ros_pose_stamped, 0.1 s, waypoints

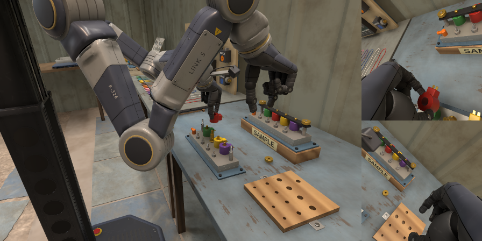R 441 -354 251, 0 0 -100, 99 17 0, 23, tips 15 21 124, 15 73 125, 7 44 74, -10 40 66, -21 39 59. L 457 -89 127, 0 0 -100, -71 -70 0, 15, tips 15 -26 124, 15 -66 125, 7 -45 63, -10 -42 56, -22 -42 51. Base. Camera 130 -728 425, 28 87 -41, 94 -33 -5
right_pose: {position: {x: 0.4414, y: -0.3542, z: 0.2514}, orientation: {x: -0.644, y: -0.765, z: 0.000, w: 0.001}}
right_gripper: {position: 0.0225}
right_thumb: {thumb_x: 0.0154, thumb_y: 0.0210, thumb_z: 0.1241}
right_index: {index_x: 0.0152, index_y: 0.0734, index_z: 0.1253}
right_middle: {middle_x: 0.0066, middle_y: 0.0436, middle_z: 0.0737}
right_ring: {ring_x: -0.0101, ring_y: 0.0399, ring_z: 0.0659}
right_little: {little_x: -0.0213, little_y: 0.0387, little_z: 0.0593}
left_pose: {position: {x: 0.4574, y: -0.0894, z: 0.1273}, orientation: {x: -0.923, y: 0.385, z: -0.002, w: 0.000}}
left_gripper: {position: 0.0150}
left_thumb: {thumb_x: 0.0151, thumb_y: -0.0257, thumb_z: 0.1241}
left_index: {index_x: 0.0155, index_y: -0.0663, index_z: 0.1251}
left_middle: {middle_x: 0.0067, middle_y: -0.0451, middle_z: 0.0625}
left_ring: {ring_x: -0.0100, ring_y: -0.0420, ring_z: 0.0562}
left_little: {little_x: -0.0220, little_y: -0.0420, little_z: 0.0509}
base: {forward: 0.0000, left: 0.0000, turn_left: 0.000}

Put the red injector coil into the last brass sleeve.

right_pose: {position: {x: 0.4414, y: -0.3549, z: 0.2512}, orientation: {x: -0.642, y: -0.767, z: -0.001, w: 0.000}}
right_gripper: {position: 0.0218}
right_thumb: {thumb_x: 0.0152, thumb_y: 0.0211, thumb_z: 0.1241}
right_index: {index_x: 0.0152, index_y: 0.0724, index_z: 0.1253}
right_middle: {middle_x: 0.0066, middle_y: 0.0435, middle_z: 0.0730}
right_ring: {ring_x: -0.0101, ring_y: 0.0398, ring_z: 0.0658}
right_little: {little_x: -0.0207, little_y: 0.0388, little_z: 0.0584}
left_pose: {position: {x: 0.4375, y: -0.1112, z: 0.1270}, orientation: {x: -0.930, y: 0.369, z: -0.001, w: 0.000}}
left_gripper: {position: 0.0001}
left_thumb: {thumb_x: 0.0168, thumb_y: -0.0420, thumb_z: 0.1198}
left_index: {index_x: 0.0177, index_y: -0.0503, index_z: 0.1203}
left_middle: {middle_x: 0.0067, middle_y: -0.0451, middle_z: 0.0624}
left_ring: {ring_x: -0.0096, ring_y: -0.0408, ring_z: 0.0575}
left_little: {little_x: -0.0216, little_y: -0.0421, little_z: 0.0508}
base: {forward: -0.0004, left: -0.0003, turn_left: 0.000}
